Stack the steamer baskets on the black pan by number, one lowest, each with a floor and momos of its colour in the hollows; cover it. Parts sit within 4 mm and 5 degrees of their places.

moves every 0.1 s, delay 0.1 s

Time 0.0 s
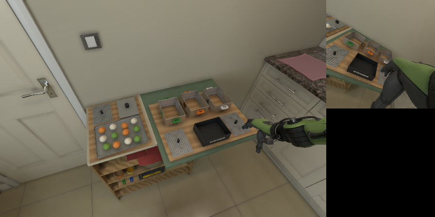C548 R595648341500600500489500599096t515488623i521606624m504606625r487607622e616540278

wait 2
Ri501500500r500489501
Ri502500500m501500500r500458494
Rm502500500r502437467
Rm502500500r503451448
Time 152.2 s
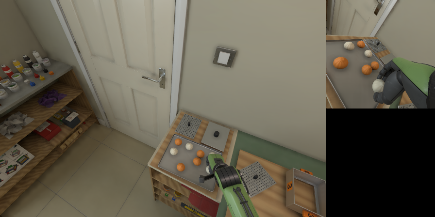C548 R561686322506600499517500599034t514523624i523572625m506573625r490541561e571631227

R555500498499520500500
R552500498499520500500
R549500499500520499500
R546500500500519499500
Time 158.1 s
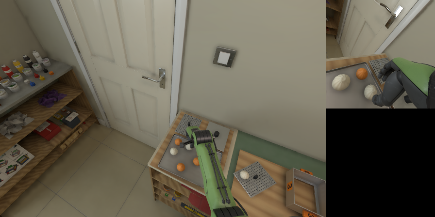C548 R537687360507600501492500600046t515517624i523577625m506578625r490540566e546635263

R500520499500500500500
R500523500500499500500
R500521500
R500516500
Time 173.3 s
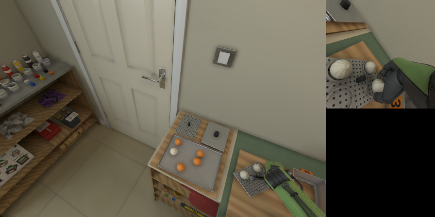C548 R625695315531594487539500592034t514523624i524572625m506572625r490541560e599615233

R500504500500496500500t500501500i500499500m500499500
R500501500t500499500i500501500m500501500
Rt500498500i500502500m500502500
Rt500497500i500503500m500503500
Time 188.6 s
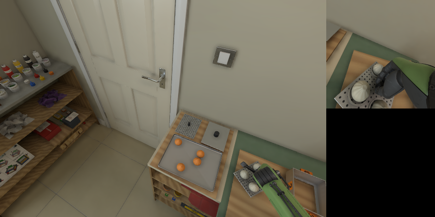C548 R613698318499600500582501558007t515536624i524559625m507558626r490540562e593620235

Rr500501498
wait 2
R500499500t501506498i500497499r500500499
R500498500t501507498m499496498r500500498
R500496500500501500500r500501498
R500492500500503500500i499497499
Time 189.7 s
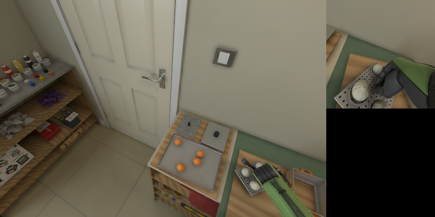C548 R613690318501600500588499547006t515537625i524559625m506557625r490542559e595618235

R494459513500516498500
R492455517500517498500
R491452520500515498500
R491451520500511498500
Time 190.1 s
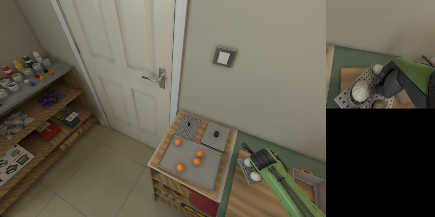C548 R610674323504600501596496528006t515537625i524559625m506557625r490542558e595618244

R492451521500507498500
R492451521
R492451521500499498500
R491451520501497498500
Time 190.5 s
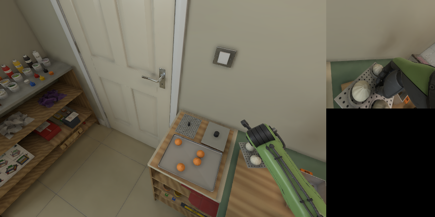C548 R607654332506600501598494519006t515537625i524559625m506557625r490542558e595617256

R492453519501495498500
R492457518500493499500
R493464515500493499500
R494472512500495499500
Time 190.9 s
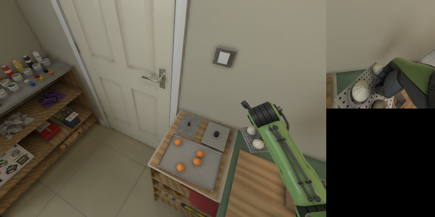C548 R603634341509600502596491528006t515537625i524559625m506557625r490542558e595614266

R497481508500496499500
R498488505
R499494502
hold
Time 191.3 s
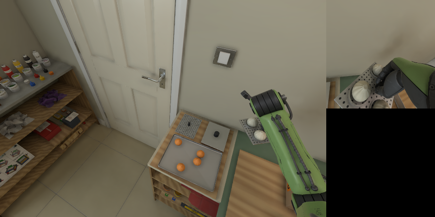C548 R603628343509600502594491532006t515537625i524559625m506557625r490542558e594613269

hold
hold
hold
hold
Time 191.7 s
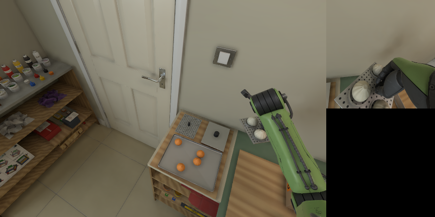C548 R603628343509600502594491532006t515537625i524559625m506557625r490542558e594613269

R499499499
hold
R499499500
hold
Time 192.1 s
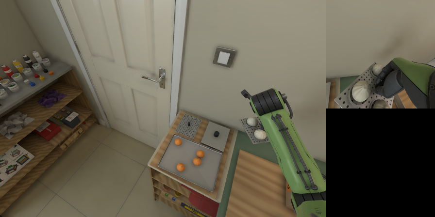C548 R603628343509600502594491532006t515537625i524559625m506557625r490542558e594613269

hold
B501500497
B502500488
B505500474
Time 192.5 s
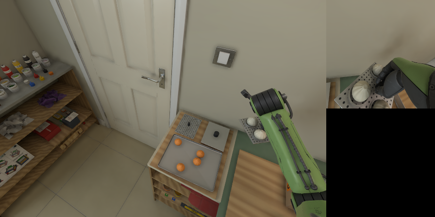C548 R603628343509600502594491532006t515537625i524559625m506557625r490542558e594613269

B508500459
R501500499 B510500447
B512499437
B514499430
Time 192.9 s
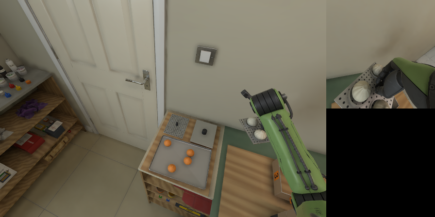C548 R603628343509600502594491531006t515537625i524559625m506557625r490542558e593613271

Rt499507497m501498499r500500499 B515499425
B515499423
B515499423
R500499499 B515499426
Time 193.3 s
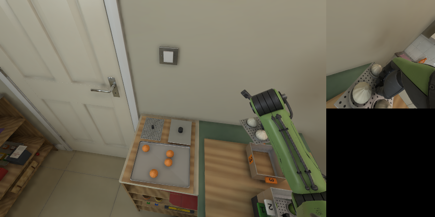C548 R603628343509600502594491531006t514537624i524558625m507558626r490542557e594613269

Rt501506499m499496499 B513499431
B512499439
B510499450
B508500462
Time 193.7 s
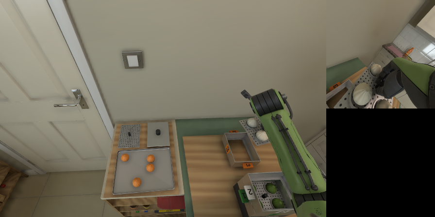C548 R603628343509600502594491531006t514537624i523558625m506558626r490542557e593613270

R499498500 B504500475
R498498500 B501500488
R498498500t502507498i499496498 B495500490
B484500479
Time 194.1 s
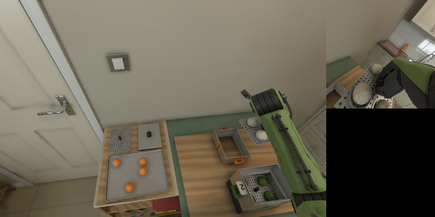C548 R603628343509600502594491532006t514537625i523558625m506558626r490542557e594613270

R500499498 B471501460
R502498494 B461502444
B454502434
B451503432
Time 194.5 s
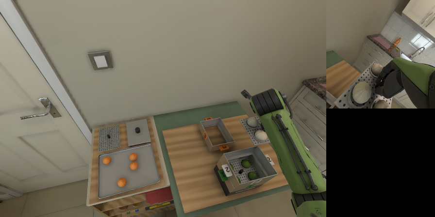C548 R602628343509600502594491531006t515537625i523558625m506557626r490542557e592613274

B452503433
B457502439
B466501453
B477501467
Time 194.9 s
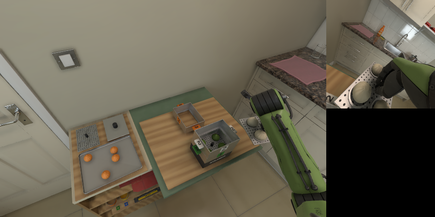C547 R602628344509600503594491531006t515537625i523558625m506557626r490542557e593613273

B489500484
R498500504 B494500504
B491500523
R498499502500499500500 B483500538
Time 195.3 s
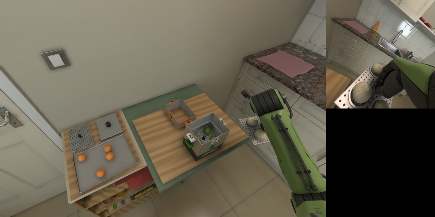C548 R602629343509600502594491532006t515537625i523558625m506557626r490542557e594613268

B476499551
R499497495 B470499562
R499498498 B466498570
B463498574
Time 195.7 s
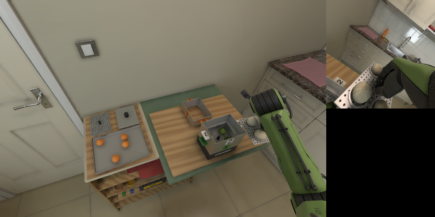C548 R602628344509600503594491532006t515537625i523558625m506557626r490542557e594613270

B463498575
B465498571
B469498565
B474498555
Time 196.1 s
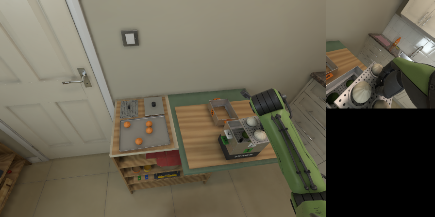C548 R602628344509600503594491532006t515537625i523558625m506557626r490542557e594613270

B480499541
B487499526
B494500511
R501500500
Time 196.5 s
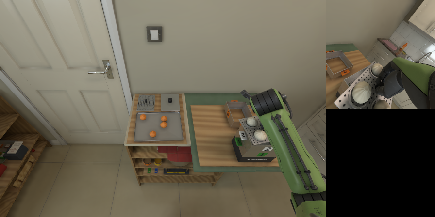C548 R602628344509600503594491532006t515537625i523558625m506557626r490542557e594613269

hold
hold
hold
R499498499
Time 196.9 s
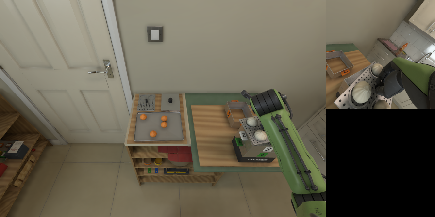C548 R602628343509600503594491532006t515537625i523558625m506557626r490542557e594613269

hold
hold
hold
R500501500500500500500
R500507500e500508500
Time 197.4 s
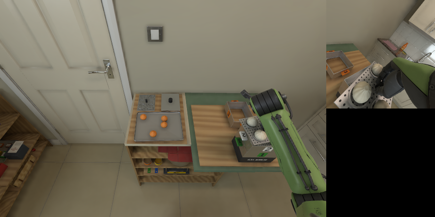C548 R603629343509600503594491532006t515537625i523558625m506557626r490542557e594613269

R499516499e500517500
R499523500e500523499
R500527500e500524498
R500525500e500523499
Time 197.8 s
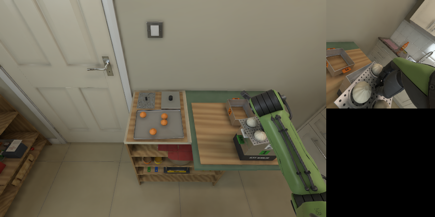C548 R603630343509600503594491532006t515537625i523558625m506557626r490542557e594612268

R499522500e500522500
R499520500e500521501
R499518500e500521501
R499512500e501518503
